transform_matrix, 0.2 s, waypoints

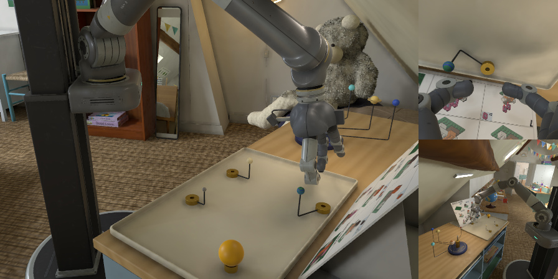R 582 -486 812, 15 -13 -98, 58 82 -2, 42, tips 0 -34 157, 30 124 157, 0 31 160, -30 122 159. Base. Camera 238 -1188 1207, 12 92 -38, 99 -13 0
matrix: -0.802 0.578 0.152 0.582 0.563 0.816 -0.130 -0.486 -0.199 -0.019 -0.980 0.812; gripper: 0.042; thumb: 0.000 -0.034 0.157; index: 0.030 0.124 0.157; middle: 0.000 0.031 0.160; ring: -0.030 0.122 0.159
base: 0.000 0.000 0.000

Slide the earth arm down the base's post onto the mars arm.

matrix: -0.814 0.577 0.060 0.592 0.577 0.817 -0.031 -0.495 -0.067 0.010 -0.998 0.806; ring: -0.030 0.125 0.157
